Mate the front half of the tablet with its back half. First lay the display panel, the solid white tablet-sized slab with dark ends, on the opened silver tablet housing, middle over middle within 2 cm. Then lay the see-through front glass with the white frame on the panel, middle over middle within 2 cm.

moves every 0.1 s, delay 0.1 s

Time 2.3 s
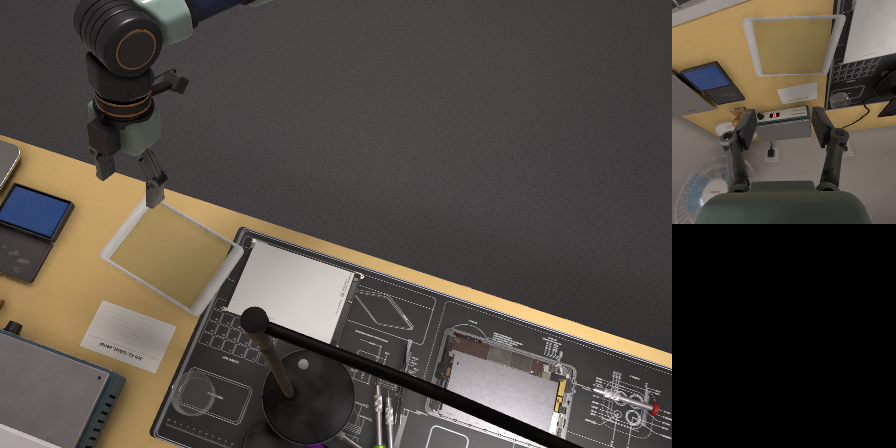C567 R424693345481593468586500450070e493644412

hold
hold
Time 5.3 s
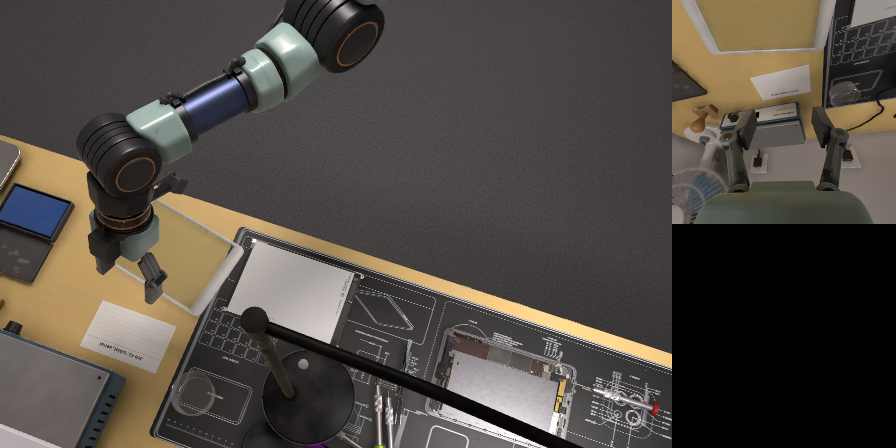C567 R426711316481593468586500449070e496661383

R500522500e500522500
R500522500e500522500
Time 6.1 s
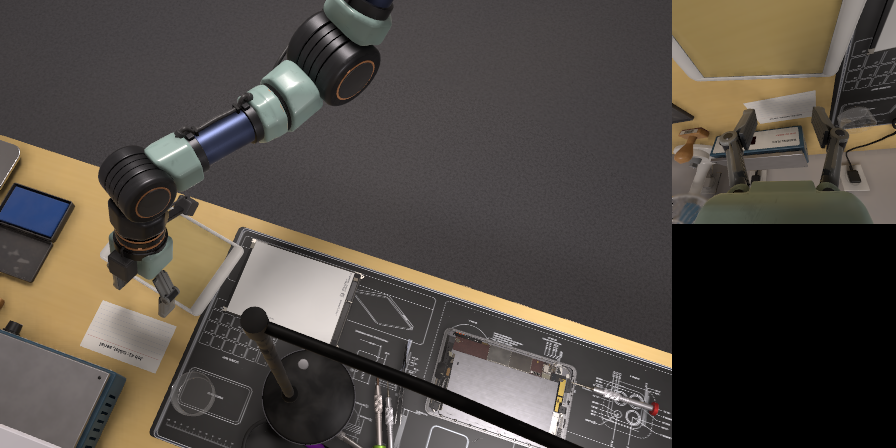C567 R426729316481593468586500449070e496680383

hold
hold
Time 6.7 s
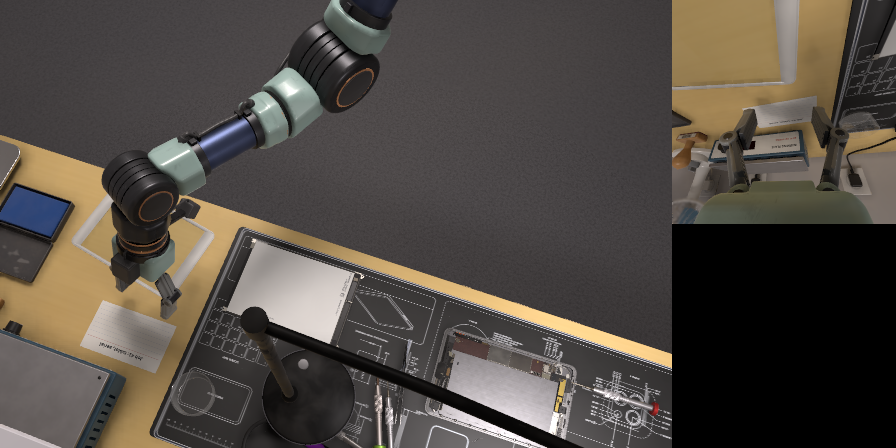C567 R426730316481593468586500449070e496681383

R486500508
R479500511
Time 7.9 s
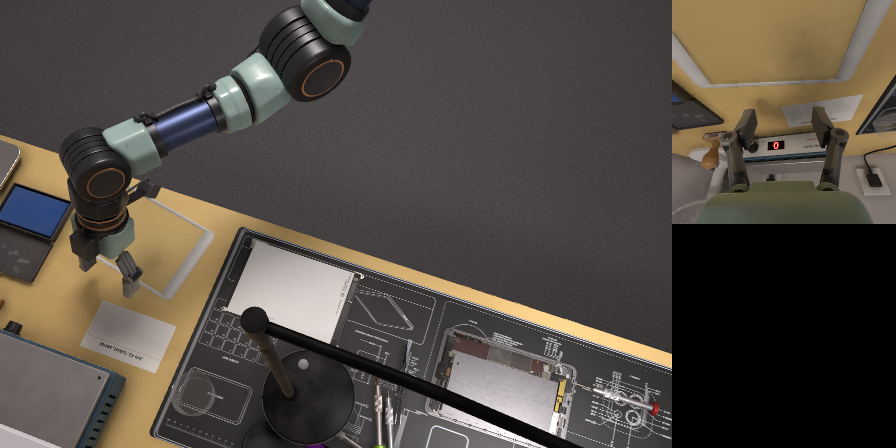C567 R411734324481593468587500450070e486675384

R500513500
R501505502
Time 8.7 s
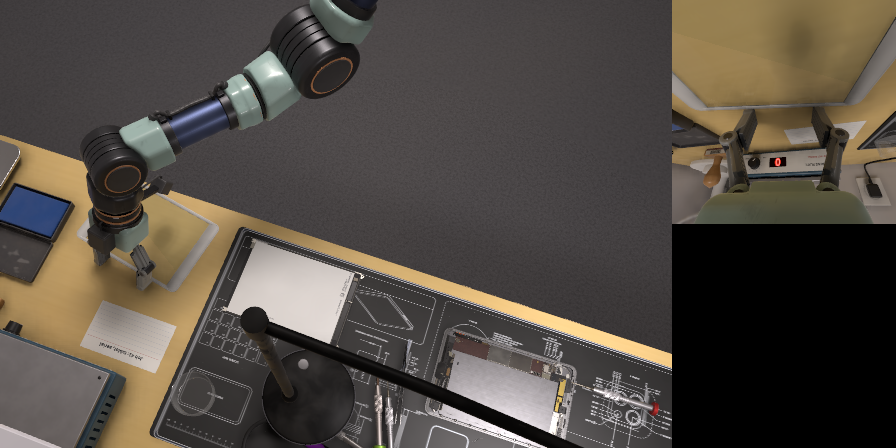C567 R414739331481592467587500450071e492681390

R509500522501500500497
R510489511
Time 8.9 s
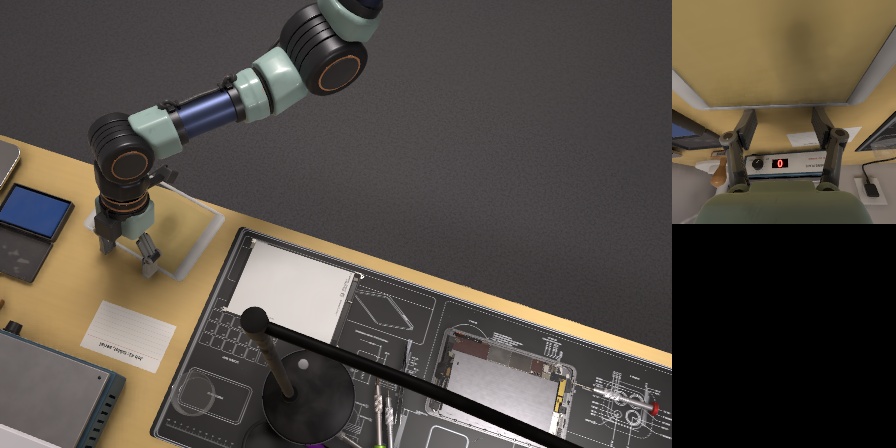C567 R416739336481592467587500450070e494684393

R513477497500499500493
R524476483500497500500
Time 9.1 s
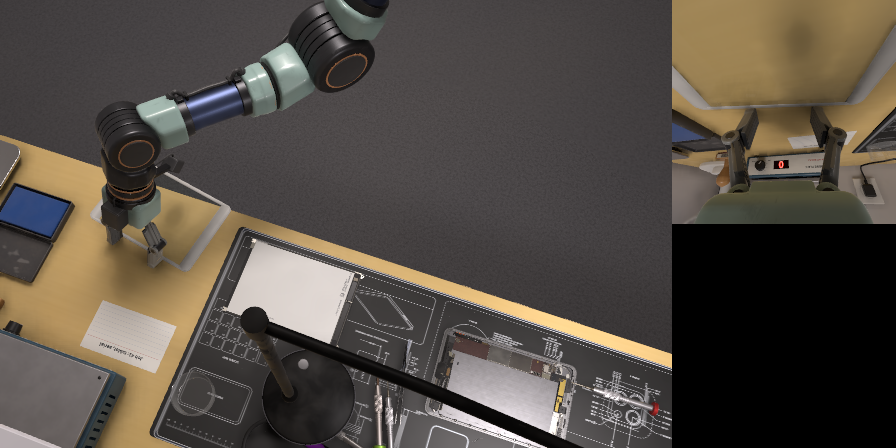C567 R418735338481592467587500450066e497685394

R536483475501496499493
R545488471501496499500
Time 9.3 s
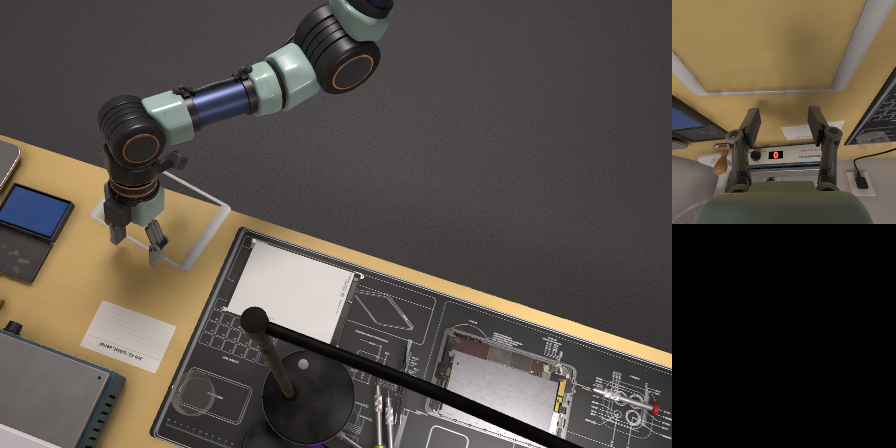C567 R423731334481592467588501452060e500686393

R547491470500495500492
R547494470500495500500
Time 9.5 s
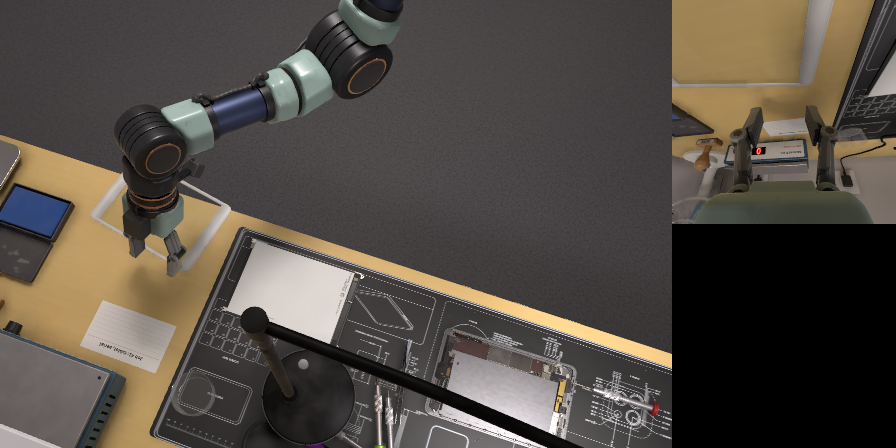C567 R433728328482593467589501455054e505688392

R548496469499495499491
R546498470499495499500
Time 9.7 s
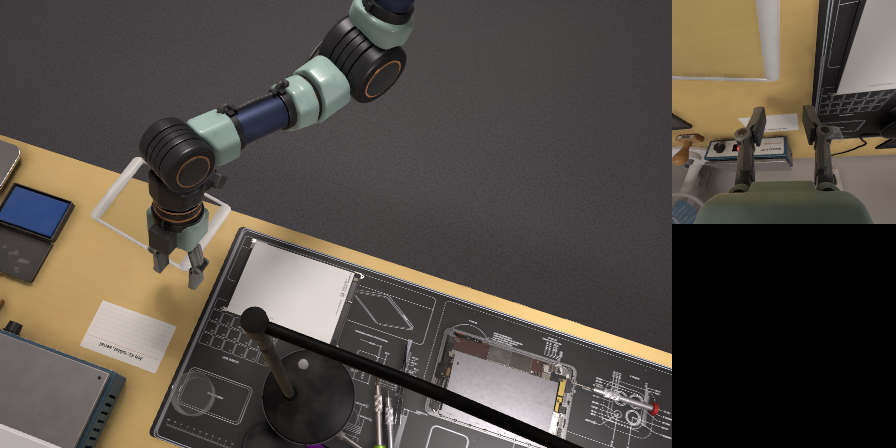C567 R443727322483593466591501458047e509689392

R546500471500495499492
R547502469500495500500
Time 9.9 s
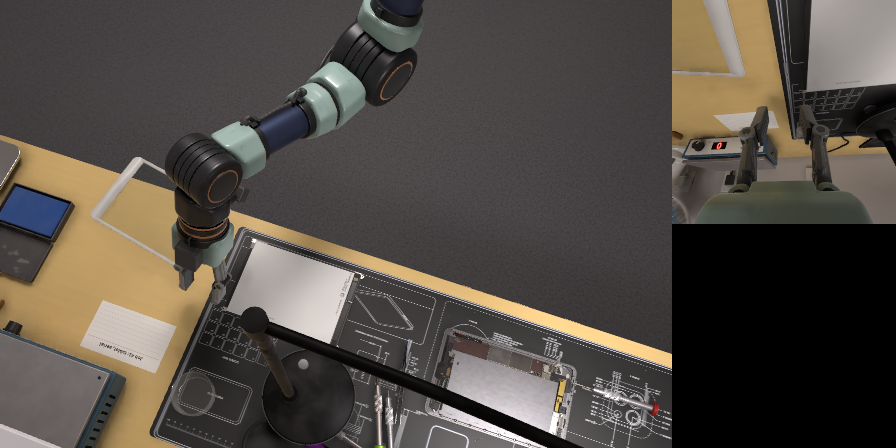C567 R453727316485593466592501461039e513690391

R544502471500496500494
R539503476500496499500
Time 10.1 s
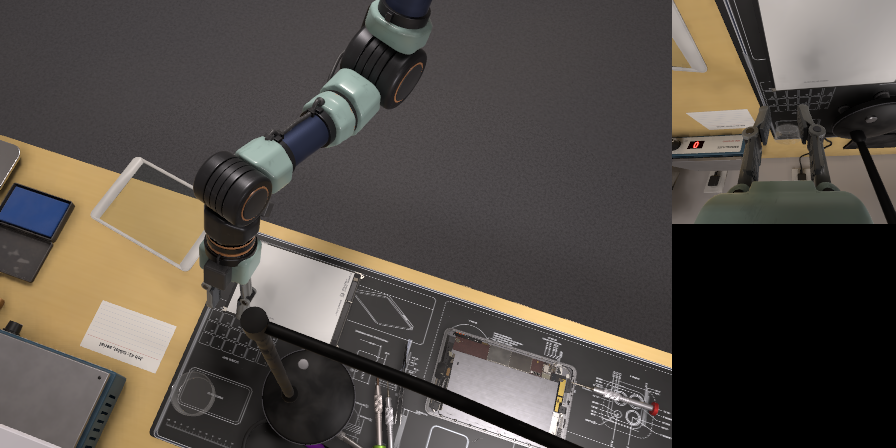C567 R462727310485593465593501464033e516690390

R532502480499497499500
R519502488
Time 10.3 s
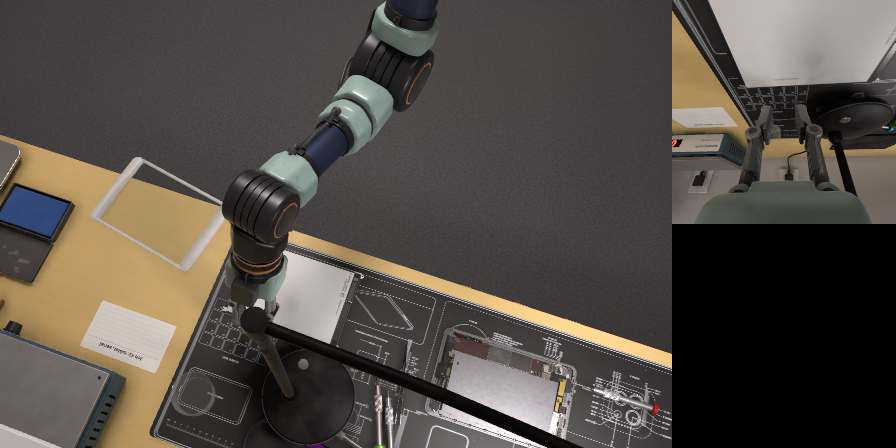C567 R470728305487593465594501466030e518690389

hold
R500500500500499500500
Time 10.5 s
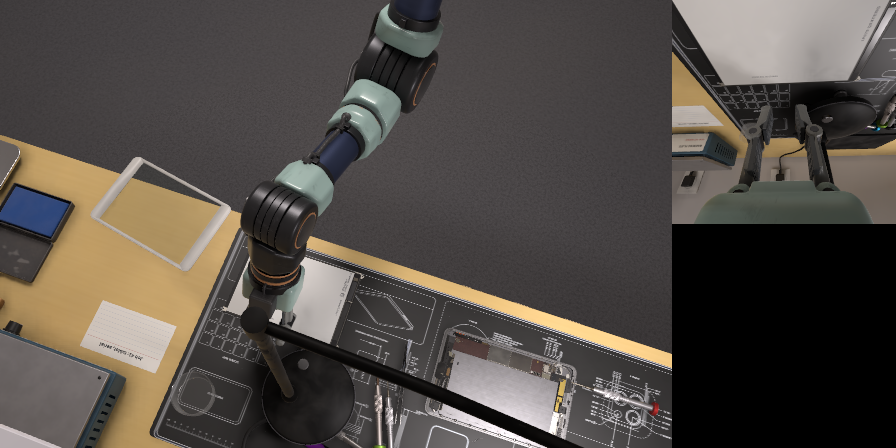C567 R474728303487593464594501467030e519690388

hold
hold
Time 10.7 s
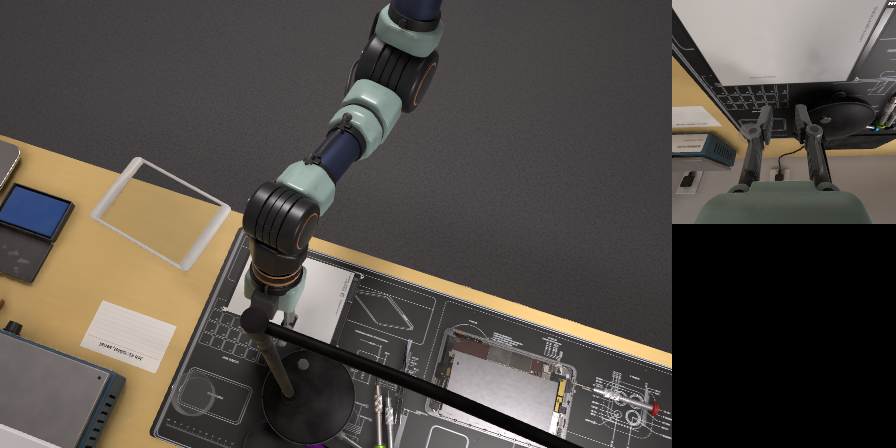C567 R473728303487593464595501467030e518690388

R499513500500500499500
R499525499
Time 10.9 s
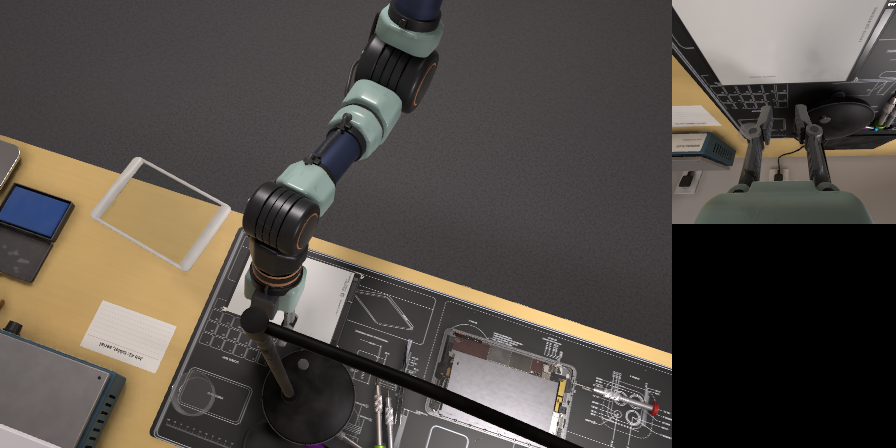C567 R473728303487593464595501468030e518690389

R500524500
R501513501
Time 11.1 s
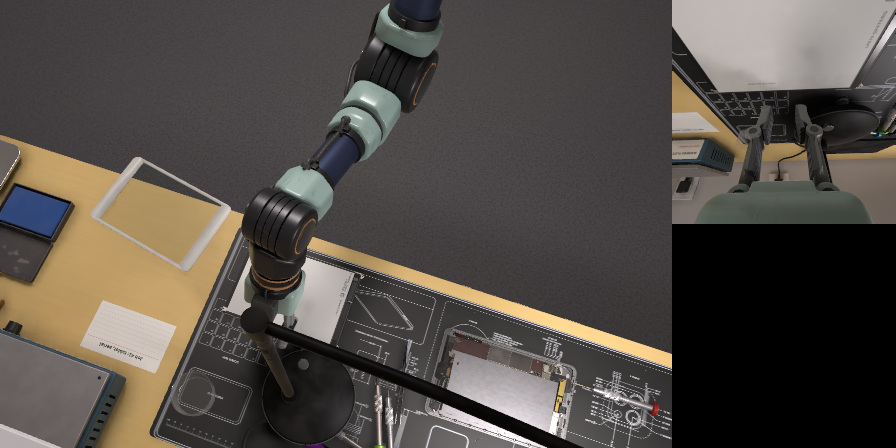C567 R473735303488593465595500468030e519690389

R501505502
R501501504
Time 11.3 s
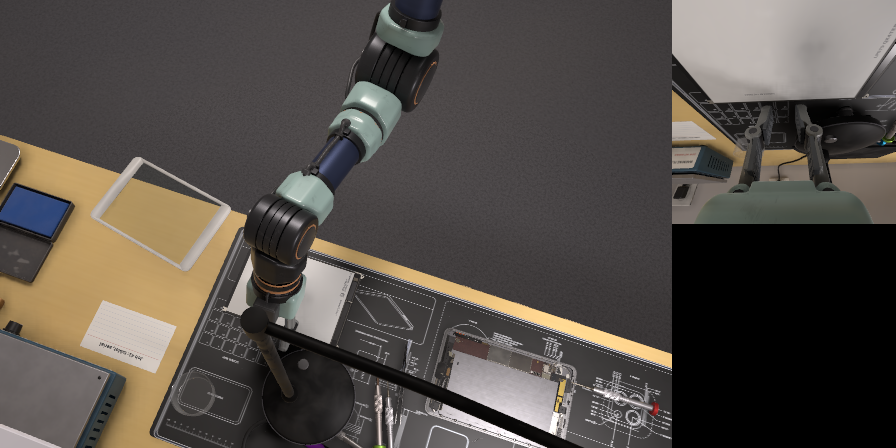C567 R473737303488593465595500468030e519691389

R503500510
R505500515
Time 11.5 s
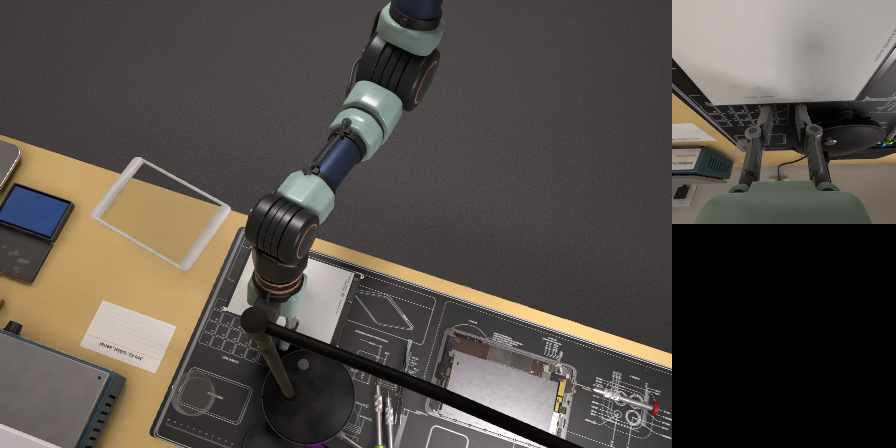C567 R474737304488593464595500468030e520691391

R506501518
R506501518
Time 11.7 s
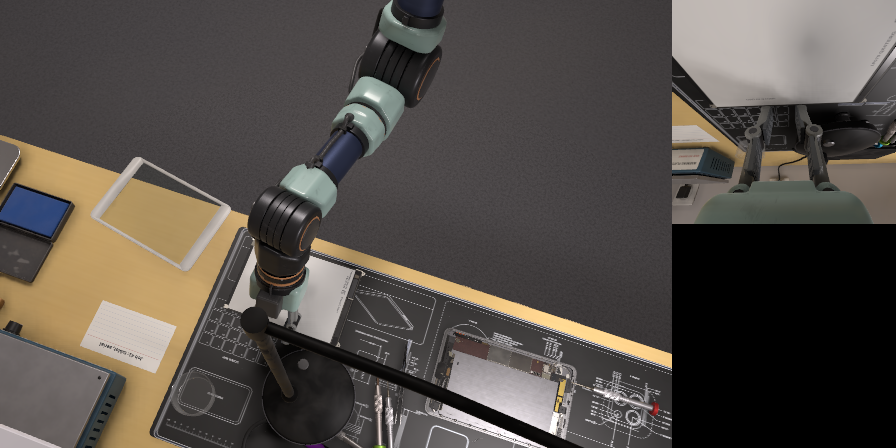C567 R475736307488593464595500468030e521692394

R506501518
R507501518
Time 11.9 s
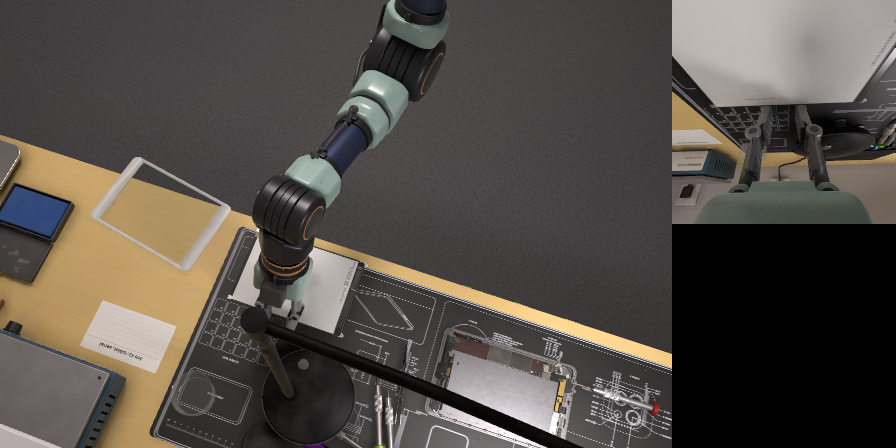C567 R476736311488593464595500467030e523693397

R507501518
R506499516
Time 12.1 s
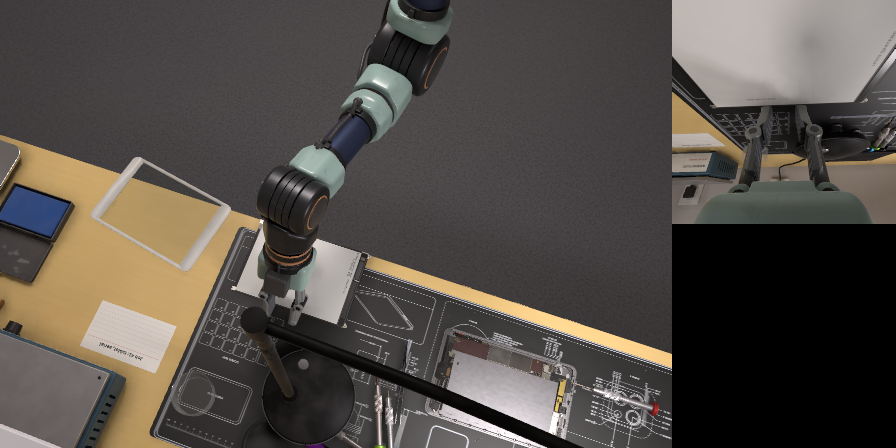C567 R477737315488593464595500468030e525694401

R505490513498503499500
R504480510495506499500
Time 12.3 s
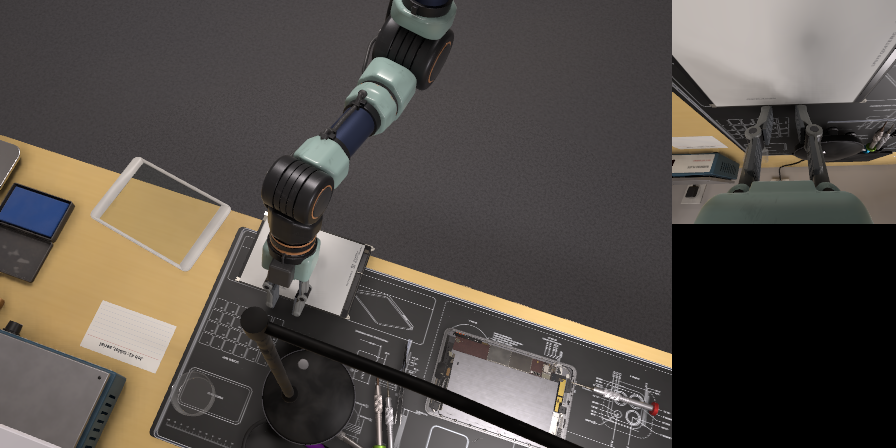C567 R478736318488592464594500467030e526695403

R504481511492509499500
R505489514489511498500
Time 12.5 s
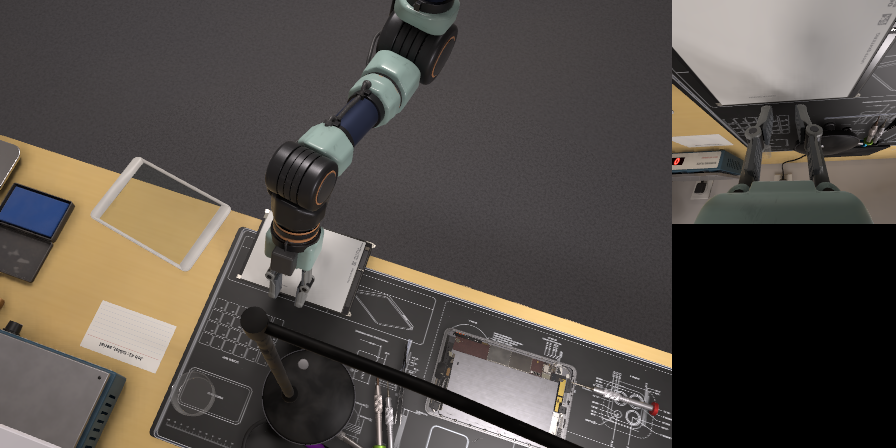C567 R479731320486591460593497462030e529695407

R506495517487513497500
R507497518487513496497
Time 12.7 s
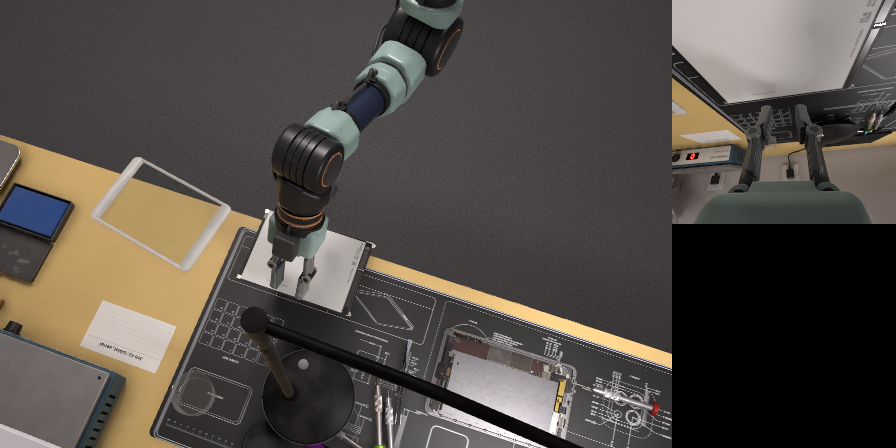C567 R480729323484587454589492455030e533696413

R506498517487512496500
R507498517486512496500
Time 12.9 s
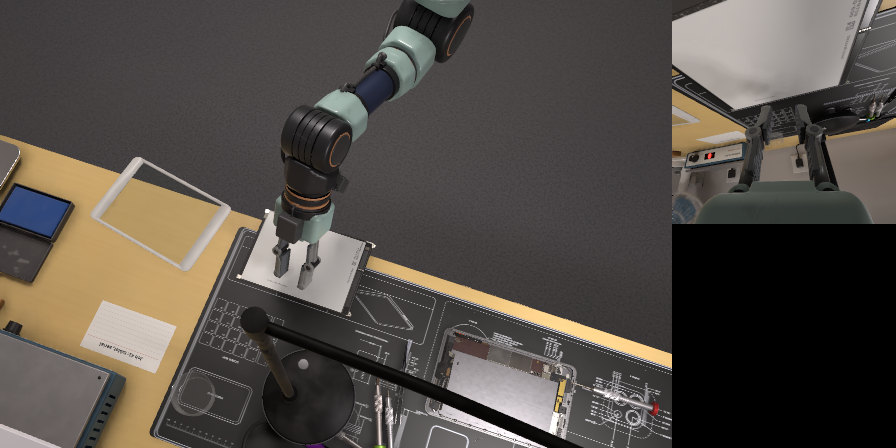C567 R482729327483583448584485448027e537695420

R507498517486512496500
R507499517486512495500
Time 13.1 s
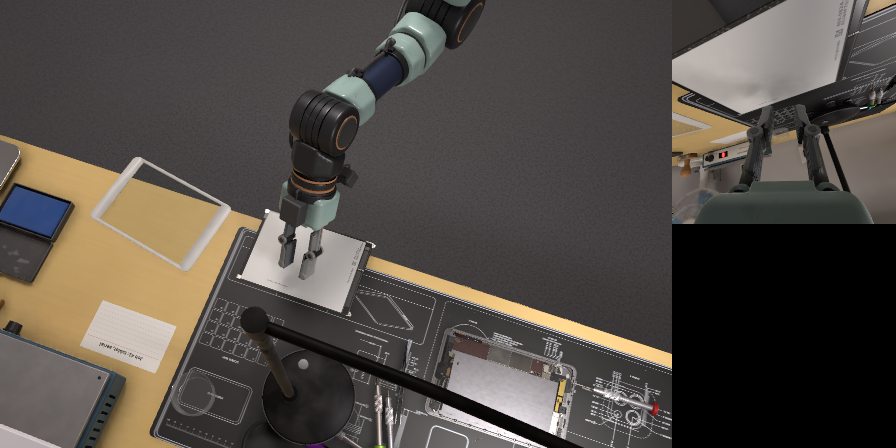C567 R483728331480578441578477443027e543694426

R506500517486511494500
R506500516486510494500
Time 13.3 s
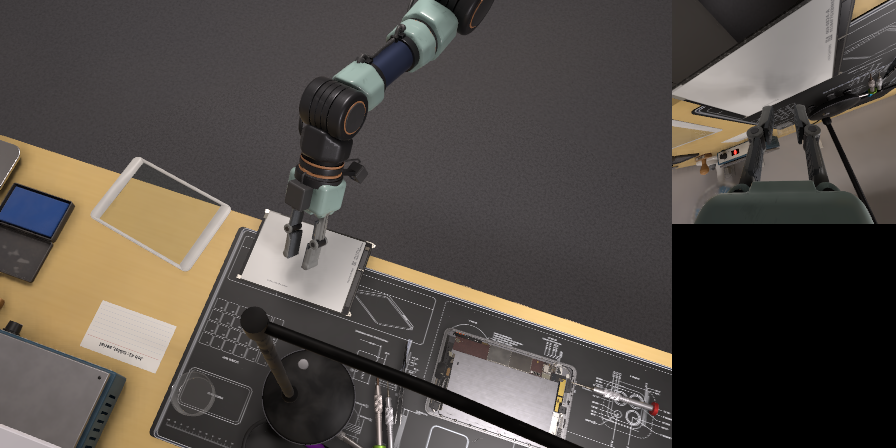C567 R485728334478573435572467439027e548693431

R506501515486510494500
R506502516486510494497
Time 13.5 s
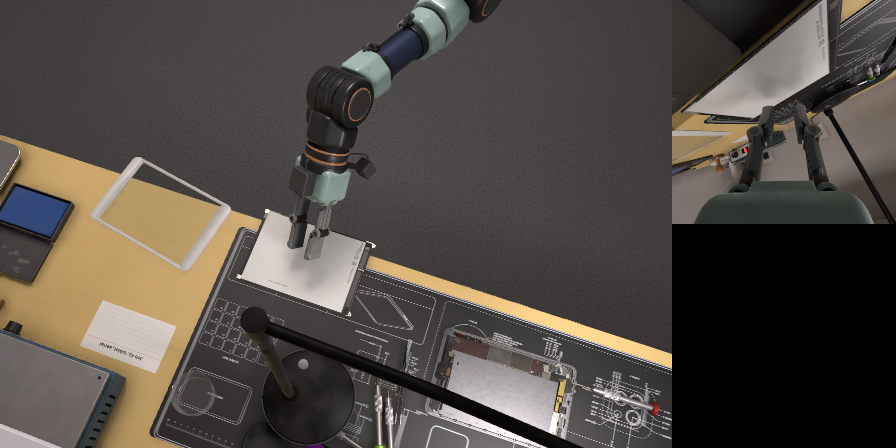C567 R486728338477567430566458438027e553691435

R506502516485509493500
R506503515485509492500
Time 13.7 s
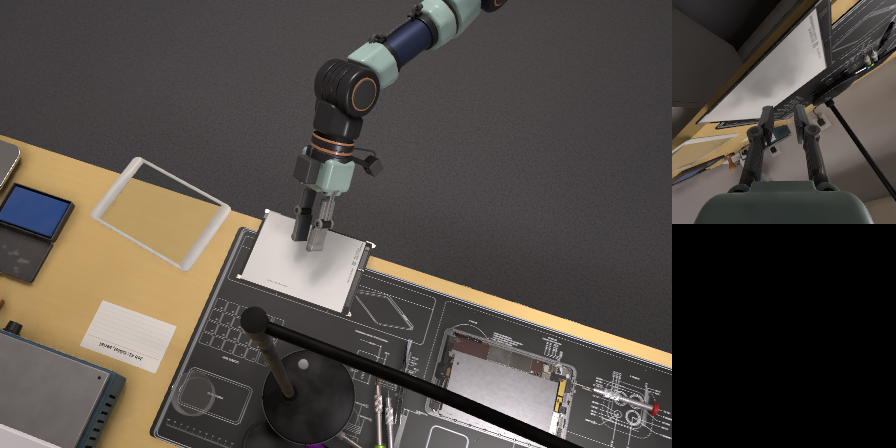C567 R487728341474561425559448438023e559689437

R505503513485508492500
R505504513485508492500
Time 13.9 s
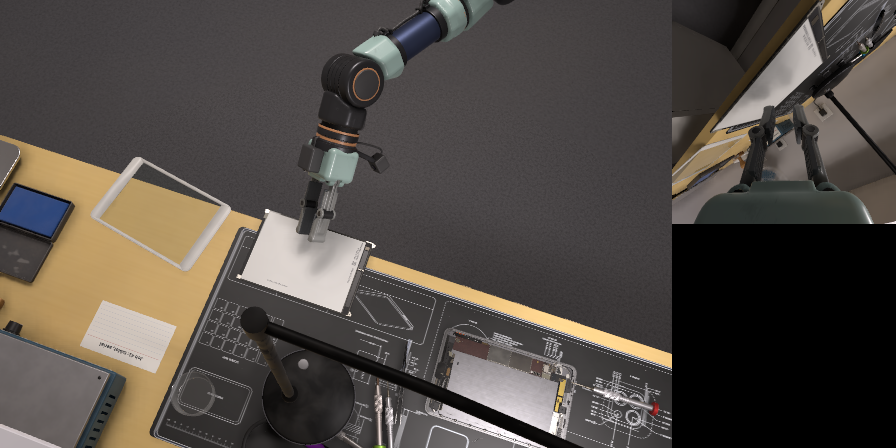C567 R488729344473554420552438441024e564687438

R504505513486507492500
R505507513486507491500
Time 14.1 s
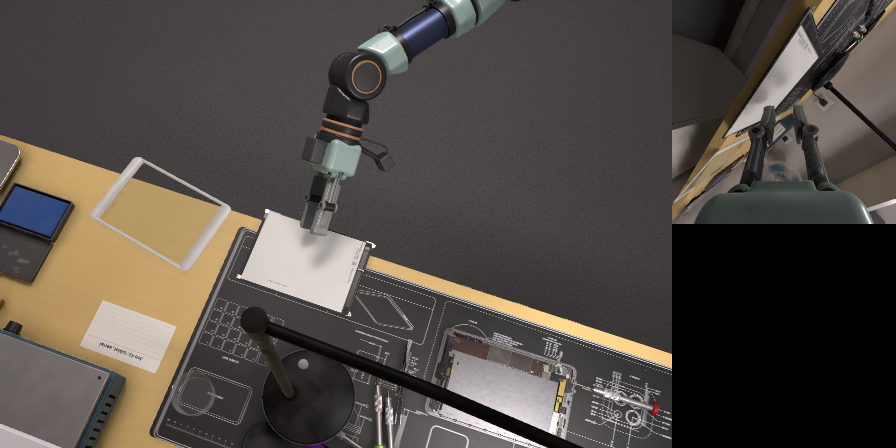C567 R489730347472547417545429445024e568685437

R504507511485506491500
R504507510485505491497
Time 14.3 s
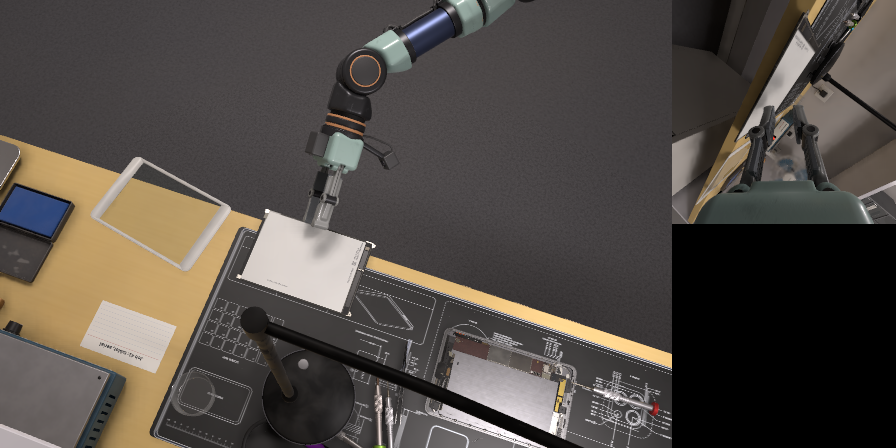C567 R490732350470540413537421451024e572684434

R504507510484505491500
R504508510484505491500
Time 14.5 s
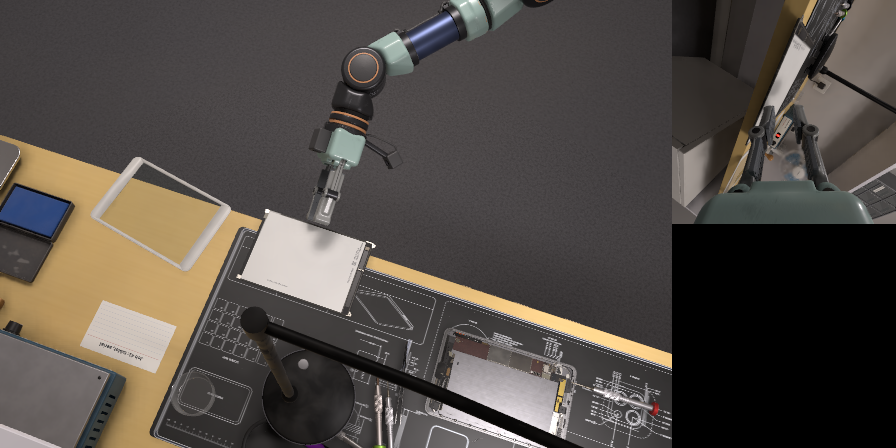C567 R491733352470533410530414458021e574684430

R503509509484504490500
R502509508485503490500
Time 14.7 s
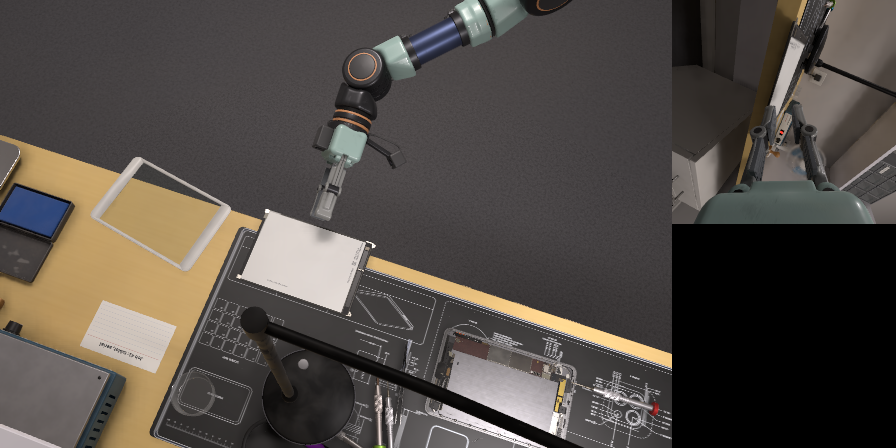C567 R492735354468524408522408468021e575685426

R502509507485502490500
R503509505484502490500
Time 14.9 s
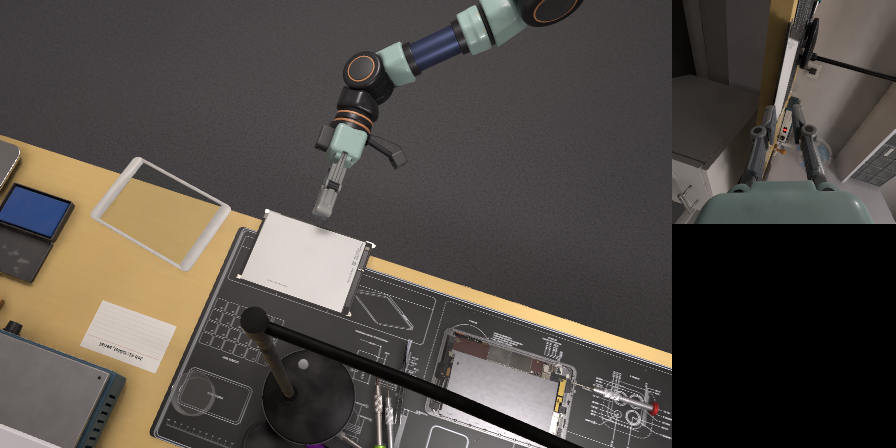C567 R492737356468516407515404478021e573686421

R500509501485501490500
R499510499486501490500
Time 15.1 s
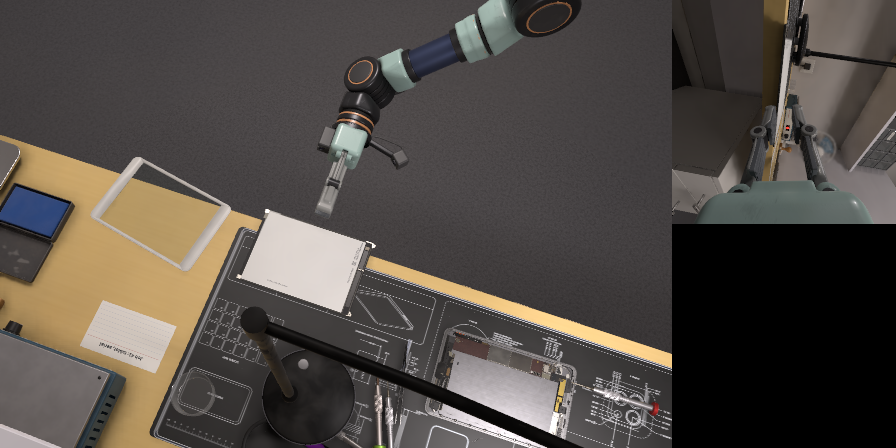C567 R493739357467508406507401489021e570687419

R499507498491500494500
hold
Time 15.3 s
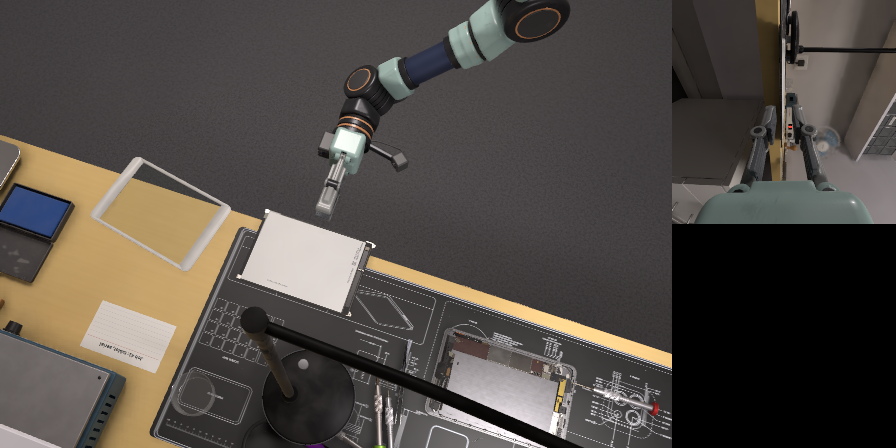C567 R492741356467501406500400499021e567689419

hold
hold
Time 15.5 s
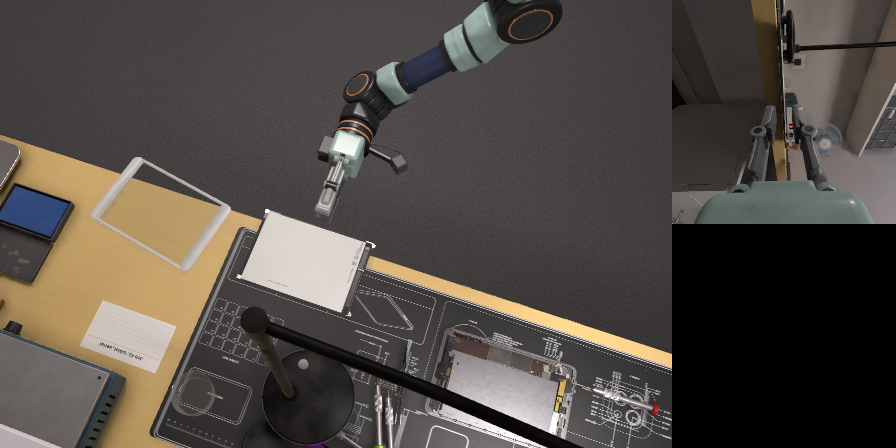C567 R492741356468500405500400500021e567689419

R498500495
R497499491
